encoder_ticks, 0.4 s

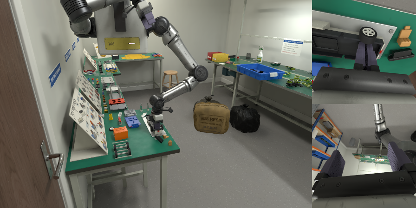R joints 103 -10 -64 122 89 -92 32, 207 166 647, 16 43 -89, -95 -16 -25, 94. L joints 12 43 -71 109 27 -72 -9, 236 197 39, -2 -1 -100, 97 24 -2, 2. Torso joints 566. Base. Camera 1332 155 674, -92 3 -40, 4 100 -1
3215,1935,1319,3437,3056,1006,2409,94,2181,2541,1238,3287,2353,1227,1940,2,566,0,0,2048

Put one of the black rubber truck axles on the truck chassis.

3215,1935,1319,3437,3056,1006,2409,94,2181,2541,1238,3287,2352,1228,1940,13,566,0,0,2048
